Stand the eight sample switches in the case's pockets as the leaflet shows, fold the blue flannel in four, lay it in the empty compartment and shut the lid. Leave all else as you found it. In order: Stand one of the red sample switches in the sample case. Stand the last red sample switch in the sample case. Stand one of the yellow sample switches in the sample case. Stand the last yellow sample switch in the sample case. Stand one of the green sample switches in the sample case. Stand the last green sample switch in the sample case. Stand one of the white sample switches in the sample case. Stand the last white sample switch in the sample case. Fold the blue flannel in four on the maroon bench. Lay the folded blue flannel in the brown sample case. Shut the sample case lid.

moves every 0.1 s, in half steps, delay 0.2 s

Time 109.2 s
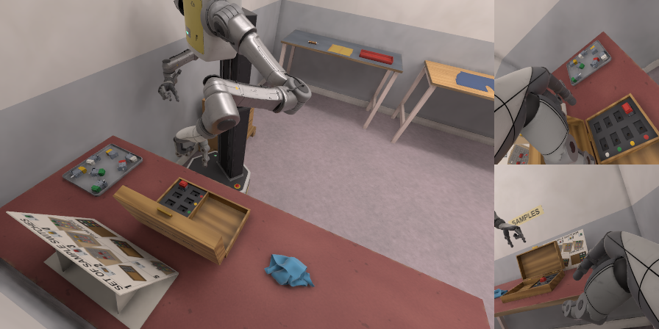C545 R412671539559537428441460430021t514525634i516576636m507547580r489544571e441634661 L462634388499600492595499468050t511495634i516404636m506453580r489457571e550598436

L394550581501480504500t502490500i500509499
L395550583501480504500t502490500i500509500e448572509
L395550583501482502500t502491500i500510500e436582512
L393550584499482503500t501493500i500504500e425586518
L392550582499482503500t500500501i500505500e416588526
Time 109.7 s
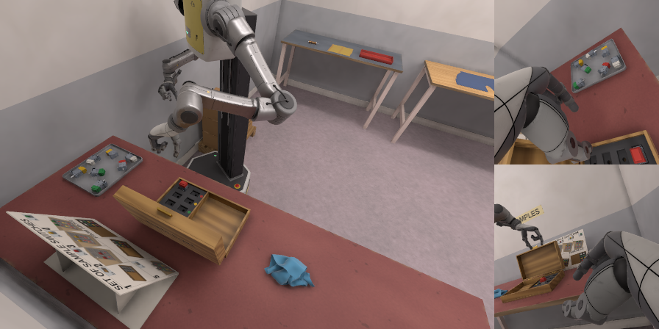C545 R412671539559537428441460430021t514525634i516576636m507547580r489544571e441635661 L435648407500600494599499485027t514479634i516419635m506453580r489457571e538613436

L394550581501482502500t500499500e409588535
L393550580501480502500t500498500e399588545
L389548573499472503500t501486497i501513497m500500497r500499498
L384546566497466503500t500498500i500501500m500499500r501500500
L380548561496464501500i499497501r500500501
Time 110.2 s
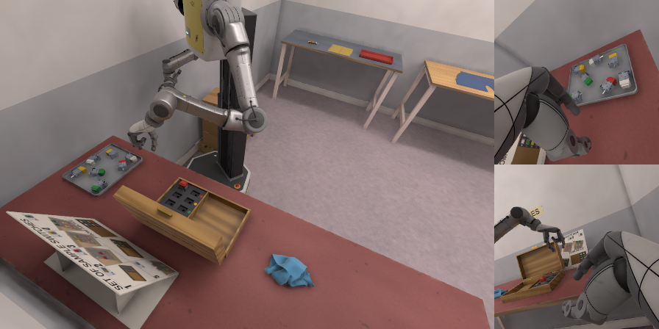C545 R412671539559537428441460430021t514525634i516576636m507547580r489544571e441634661 L407662426501600495600499504016t515473634i517427635m506454579r489456571e513635445

L382552560496464501500t499506501
L387564558496466501500
L399576554498470501500
L418592544498478501500
L439598532497484503500
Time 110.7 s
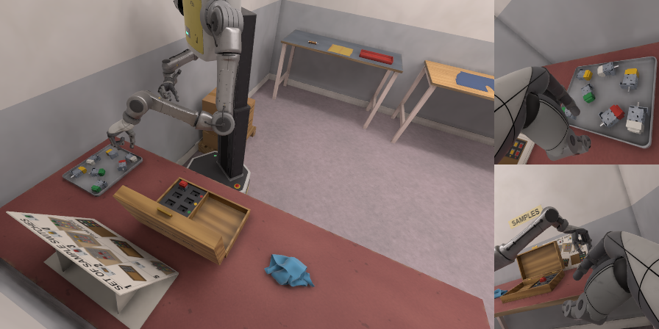C545 R412671539559537428441460430021t514525634i516576636m507547580r489544571e441634661 L377678439503600495594499534021t514475634i516424636m506453580r489456572e483649463

L469568519
L490526508
L501502502
hold
hold
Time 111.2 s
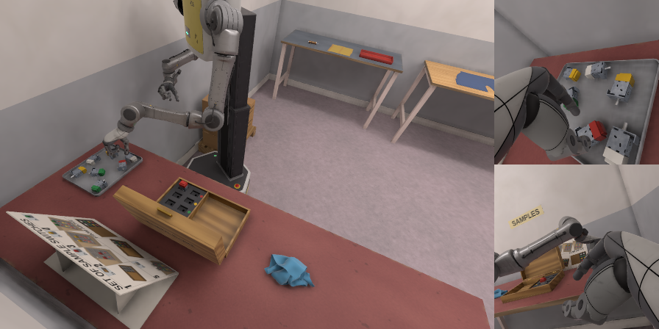C545 R412671539559537428441460430021t514525634i516576636m507547580r489544571e441634661 L369691444503600494592500540021t514475634i516424636m506453580r489456572e476651471

hold
L496518495500502500500
L493536488500504500500
L494548490500504500500
L498548494
L502550499
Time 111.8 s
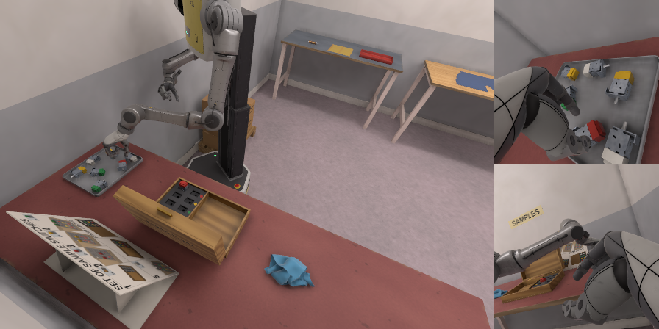C545 R412671539559537428441460430021t514525634i516576636m507547580r489544571e441634661 L367696442503600493592500539021t514475634i516424636m506453580r489456572e475651471

L503546501t500498500i500503500
L503528501t500499500i500506500
Li500507500
L504506500i500507500
Lt500498500i500504499r500500499
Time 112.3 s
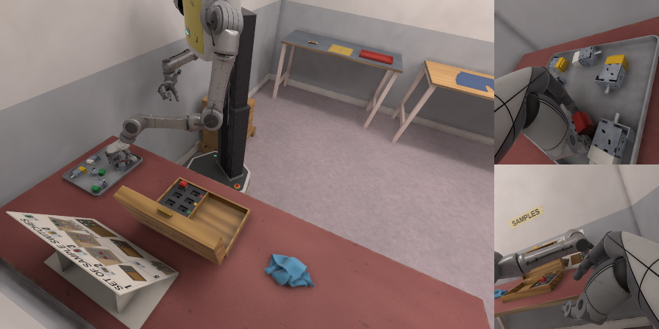C545 R412671539559537428441459430021t514525634i516576636m507547580r489544571e441634661 L367706442502600493592501538019t515474634i516426636m507453580r489456572e474651472

Lt500497500i501504499m500500499r500500498
Li501504499m500500498
Lt500498500
L506502500r500500499
L506482500
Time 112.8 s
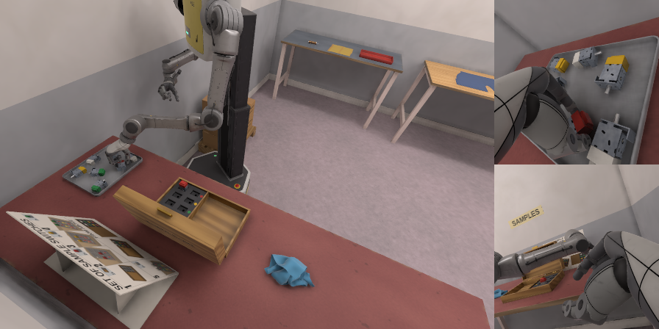C545 R412671539559537428441459430021t514525634i516576636m507547580r489544571e441634661 L367706442502600493592501538016t515472634i516428636m507452579r489456570e474651473

L504460500i500504499
L502442499
L502438499500502500500
L506436498i500502500
L515434494
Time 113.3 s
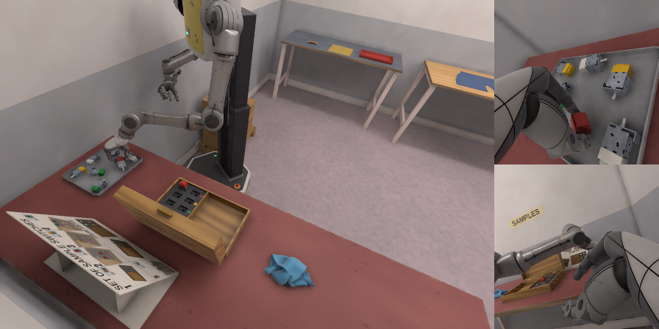C545 R412671539559537428441460430021t514525634i516576636m507547580r489544571e441634661 L367697442502600493593501538015t515473634i516430635m507453578r489456569e475651471

L535430485499506498500
L555424475501510497500
L580424463502516499500e568482437
L601430455502520499500
L613442448502524499500
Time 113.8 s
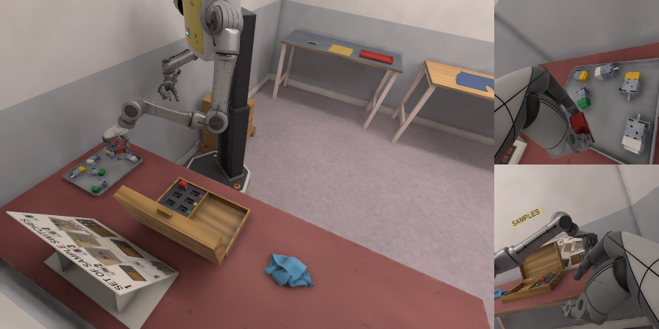C545 R412671539559537428441460430021t514525634i516576636m507547580r489544571e441634661 L378678437502600493595500531016t515473634i516430636m507453578r489456569e484649462

L617450447502528499500
L620464445502532499500
L625474446502534499500
L624484444504534499500
L626492443506534498500e621404458
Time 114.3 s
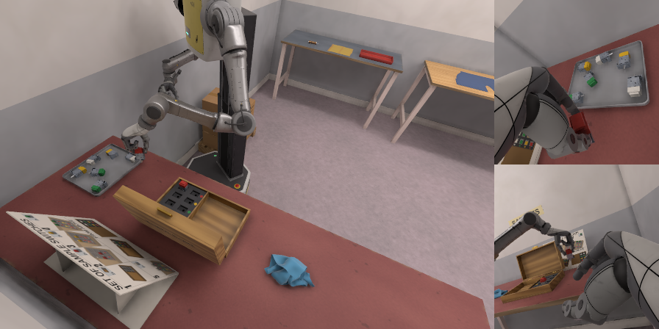C545 R412671539559537428441460430021t514525634i516576636m507547580r489544571e441634661 L408667424500600493600500506016t515473634i516430636m507453578r489456569e516635446

L626504443506534498500e610402468
L624514444504532500500e596404476
L622524444504532500500e579412483
L620530443506530498500e560426488
L618538444505528496500e540444493
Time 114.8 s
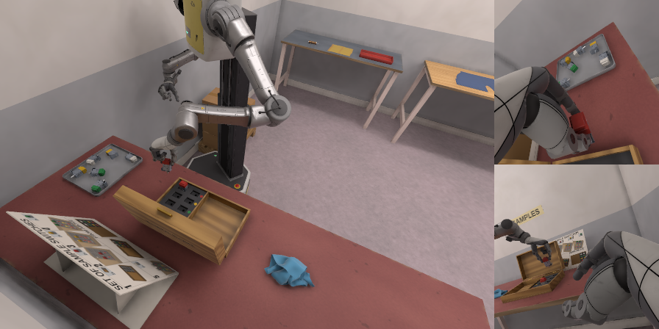C545 R412670539559537428441460430021t514525634i516576636m507547580r489544571e441635661 L440669410499600496597500476016t515473634i516430636m507453578r489456569e543612439

L610546447505524496500
L580562463504516499500
L543572479502508499500
L517552494499504498500
hold
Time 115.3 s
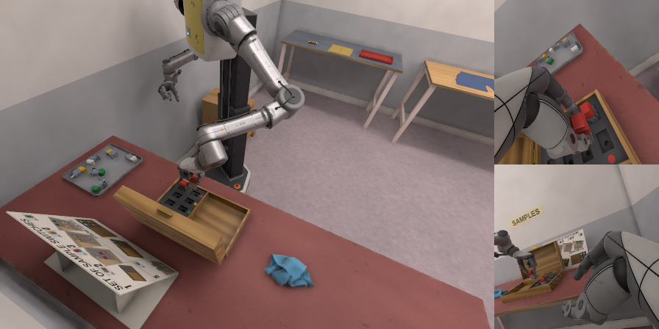C545 R413670539559537428441460430021t514525634i516576636m507547580r489544571e441634661 L463684399499600500591501459016t515473634i516430636m507453578r489456569e548607440

L501500502499500498500
hold
hold
L501498502
hold
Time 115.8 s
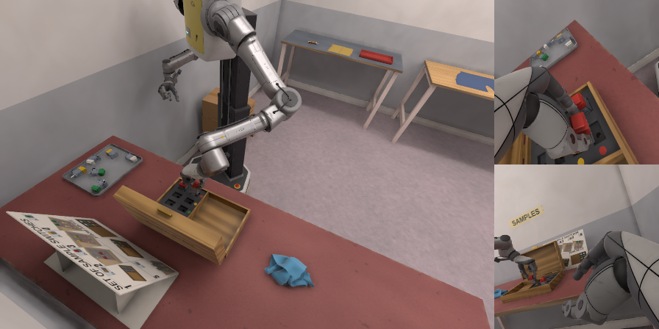C545 R413671539559537428441460430021t514525634i516576636m507547580r489544571e441634661 L464686399500600500591500459016t515473634i516430636m507453578r489456569e547608440

L500496504
hold
hold
L499496503
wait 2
L500500504509500495500
L498502505516500492500
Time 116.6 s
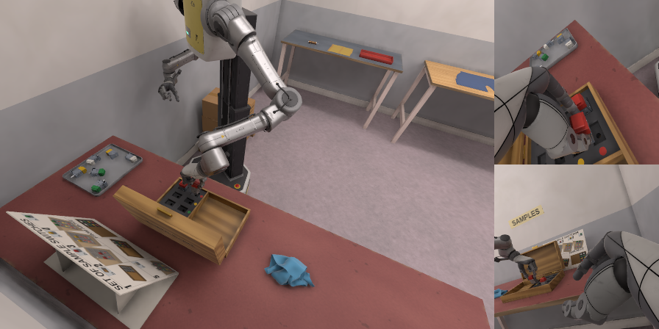C545 R413671539559537428441460430021t514525634i516576636m507547580r489544571e441634661 L464686399500600500591500459016t515473634i516430636m507453578r489456569e547607440

L496504506522500490500
L497506508520502490500
L498502505512502493500
hold
hold
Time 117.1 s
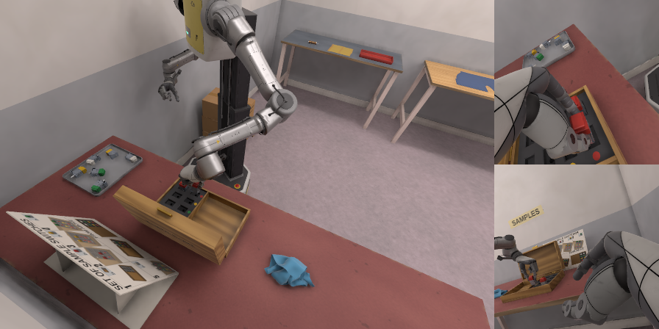C545 R412671539559537428441460430021t514525634i516576636m507547580r489544571e441634661 L463687401507599514591500458016t515473634i516430636m507453578r489456569e541608435

hold
hold
hold
L500510504
L500520504
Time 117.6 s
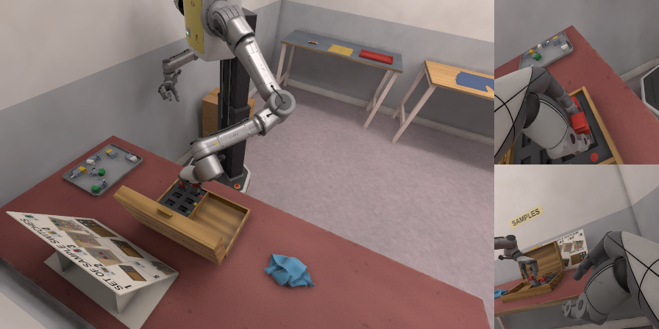C545 R412671539559537428441460430021t514525634i516576636m507547580r489544571e441634661 L463687401507599515591500458016t515473634i516430636m507453578r489456569e541608435

L500522504501498502500
L500518500
L498514494500500500500
L494508490
L495504493
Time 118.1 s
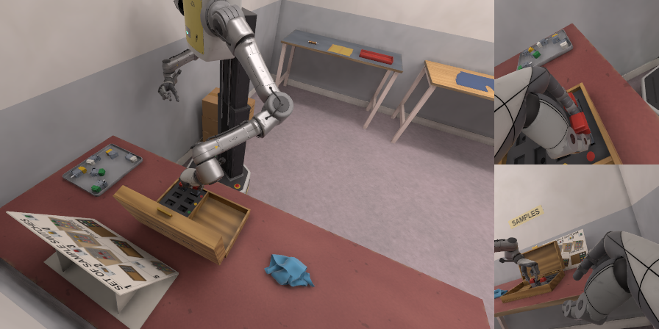C545 R412670539559537428441460430021t514525634i516576636m507547580r489544571e441634661 L463692401507599516591501459016t515473634i516430636m507453578r489456569e538611435

hold
hold
L501496502
hold
hold
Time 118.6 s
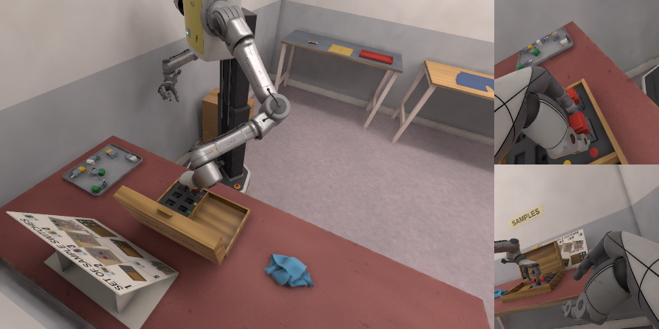C545 R412671539559537428441460430021t514525634i516576636m507547580r489544571e441634661 L462693400507598516591500458016t515473634i516430636m507453578r489456569e537612435

L499504503
L499508503i500501500
L501506502t500499500
Lt500501500i500499500
L501498502
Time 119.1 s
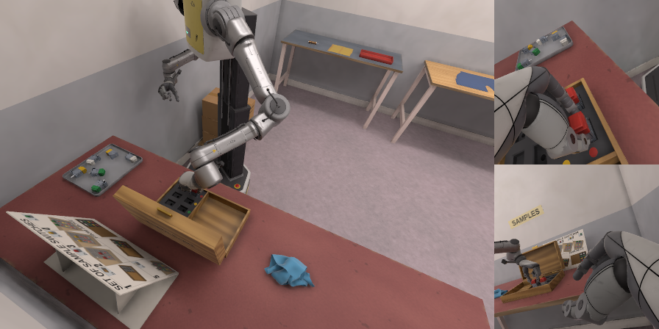C545 R412671539559537428441460430021t514525634i516576636m507547580r489544571e441634661 L462695399507598516591500458016t515473634i516429636m507453578r489456569e536613435

Lt500501500i500499500
Lt500501500i500499500
Lt500503500i500497500
Li500494500m500500501r500500501
Lt500501500i500496500
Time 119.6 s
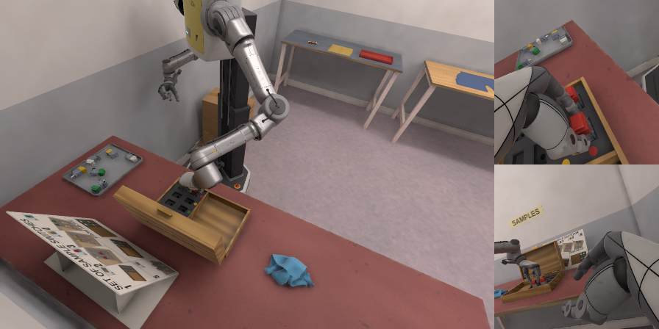C545 R412671539559537428441460430021t514525634i516576636m507547580r489544571e441634661 L462695399507598516591500458019t514475635i517428636m507453578r489456569e536613435

Lt500499500m500500501r500500502
Lm500500501
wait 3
L501488502498500501500
L502440506486500508500
L497394510475498512500
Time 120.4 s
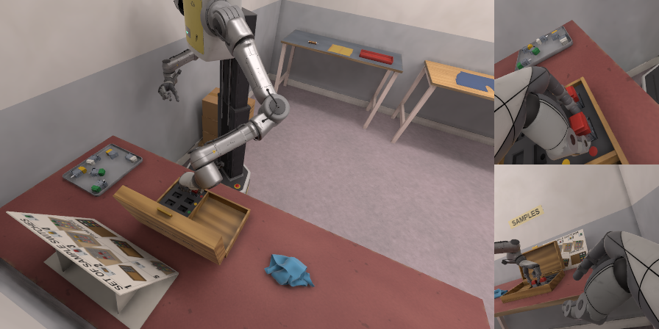C545 R412671539559537428441460430021t514525634i516576636m507547580r489544571e441634661 L462694399507599516591500458021t514475635i517424636m507453580r489456571e537612435

L470388529474488510500
L436410546483478506500
L405436558491468505500e501518513
L386452561495462504500e473552515
L379464564497458503500e450580519
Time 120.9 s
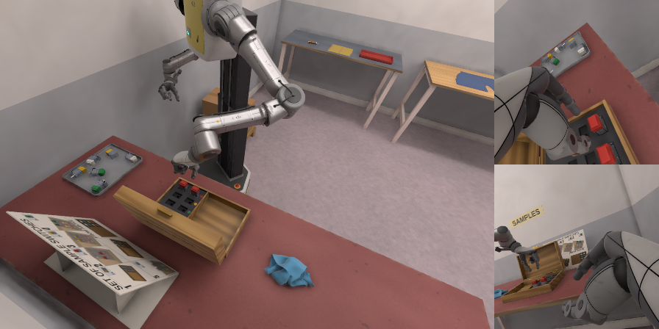C545 R413670539559537428441459430021t514525634i516576636m507547580r489544571e441634661 L451671406501600498596499471021t514475635i517424636m507453580r489456571e548605438

L378468566497456503500e426598526
L377476569496454501500e403614537
L375482570496454501500e381616546
L375494570496452501500e365610556
L375502570496452501500e354600565
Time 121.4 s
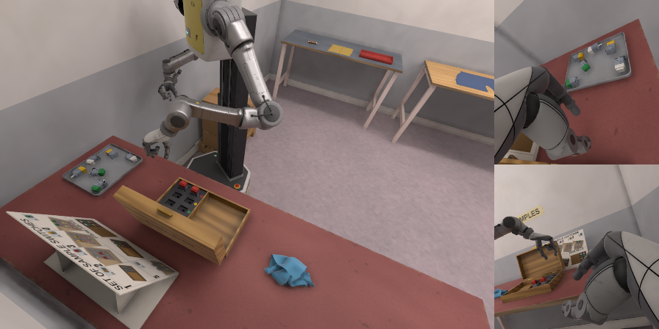C545 R413670539559537428441460430021t514525634i516576636m507547580r489544571e441634661 L419665421501600496599499510021t514475635i517424636m507453580r489456571e527629445

L377512571496452500500
L379522570496452500500
L381532569497452499500
L381540569497452499500
L385548568497454499500e373514570
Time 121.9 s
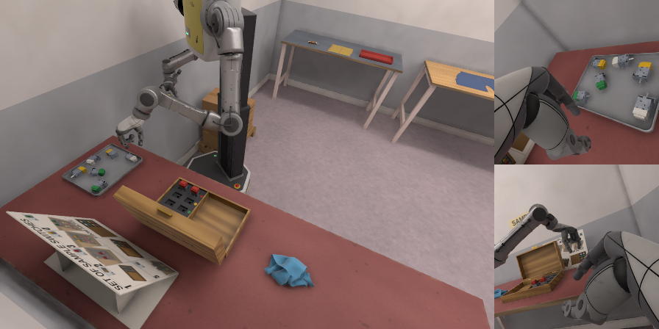C545 R412671539559537428441460430021t514525634i516576636m507547580r489544571e441634661 L387669438503600496586500552021t514475635i517424636m507453580r489456571e488649463

L388556565497458499500e387492529
L393566561497460499500e390474493
L395572555498460501500e386462482
L398576552499460503500e381456497
L408572546499466503500e387460529
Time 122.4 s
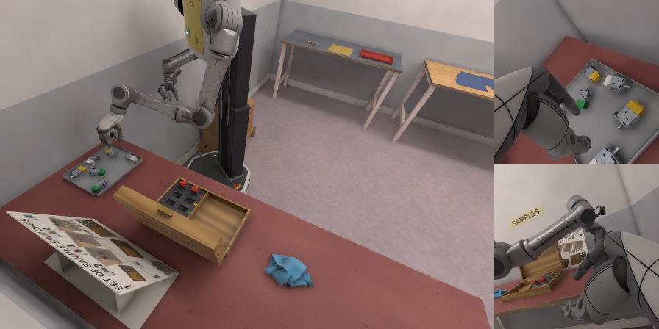C545 R412671539559537428441460430021t514525634i516576636m507547580r489544571e441634661 L358684453506600496560499580021t514475635i517424636m507453580r489456571e457647469

L445546530498480501500
L482518513500492500500
hold
hold
hold
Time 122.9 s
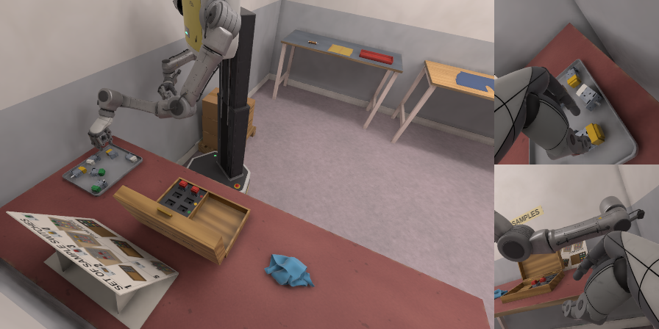C545 R412671540559537428441459430021t514525634i516576636m507547580r489544571e441634661 L345694459507600496545500589021t514475635i517424636m507453580r489456571e442641474

hold
L500500500
L502500499
hold
hold
